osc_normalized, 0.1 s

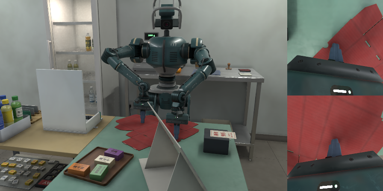R 442 -76 16, 17 -2 -99, 0 -100 2, 0. L 625 149 16, 20 0 -98, -1 -100 0, 0. Base. Camera 1801 267 559, -94 -23 -26, -24 97 -1

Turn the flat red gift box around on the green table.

[0.023, -0.023, 0.000, 0.000, 0.000, 0.000, 1.00, -0.035, 0.014, -0.006, 0.000, 0.000, 0.000, 1.00, 0.000, 0.000, 0.000]
